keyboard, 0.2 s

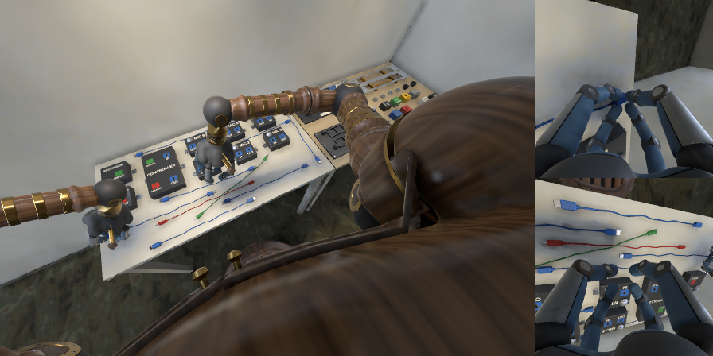R -211 620 348, -27 95 -17, -95 -23 22, 36, tips 0 -28 179, 27 0 179, 0 27 179, -28 0 179. L -615 716 132, -53 80 -28, -17 -42 -89, 18, tips 0 18 176, 20 3 177, -3 -20 177, -15 0 176. Base. Camera 758, 0 88 47, 100 0 0

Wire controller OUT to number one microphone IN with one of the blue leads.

R> a11 f5 s7 i4 q1 l6 L> d5 r5 w2 i5 l10 x15
